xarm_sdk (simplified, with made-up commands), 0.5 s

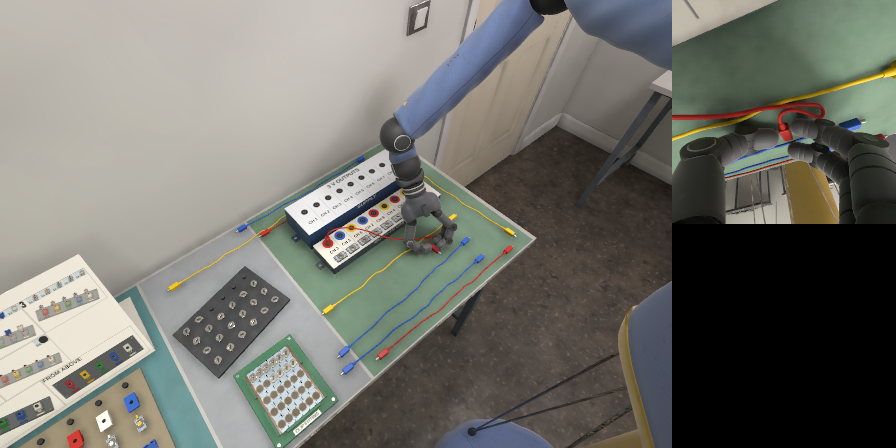R 372 -532 11, -43 39 -82, -84 -49 21, 11, tips 0 -17 159, 15 17 160, -15 16 160. Base. Camera 494 119 921, 15 -60 -79, -98 -20 -4
arm.set_servo_cartesian([372.3, -531.8, 11.2, 165.6, 32.5, -67.6])
arm.set_gripper_position(61)
arm.move_thumb(0.0, -17.4, 158.8)
arm.move_index(15.2, 16.6, 160.1)
arm.move_middle(-15.2, 15.5, 159.9)
base.move(0.0, 0.0, 0.0)

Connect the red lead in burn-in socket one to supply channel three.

arm.set_servo_cartesian([372.4, -531.7, 10.9, 165.6, 32.5, -67.6])
arm.set_gripper_position(29)
arm.move_thumb(0.0, -15.0, 158.1)
arm.move_index(15.2, 14.3, 159.5)
arm.move_middle(-15.2, 12.1, 159.9)
base.move(0.1, 0.1, 0.0)
